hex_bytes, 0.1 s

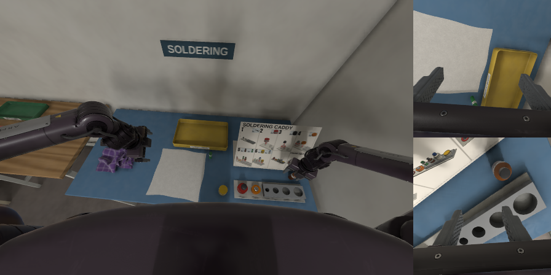R 451 728 227, -1 100 0, 82 1 -57, 56. L -259 535 294, 0 94 34, 0 -34 94, 110. Base. Head 0 57. Camera 842, 0 84 54, 100 0 0

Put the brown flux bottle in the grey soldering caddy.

8B589D7EB8067F879D7D3800800800800800800000800800800800800
